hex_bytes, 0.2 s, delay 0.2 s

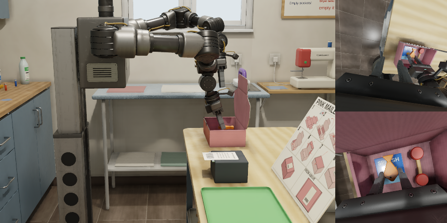R 243 488 1788, 34 94 1, 3 0 -100, 37. L 261 334 1965, 9 97 -21, 1 -21 -98, 35. Base. Camera 1385, 0 23 97, 100 1 0

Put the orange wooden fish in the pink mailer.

7FC80080C800800800855800800800800800800AE2800800800
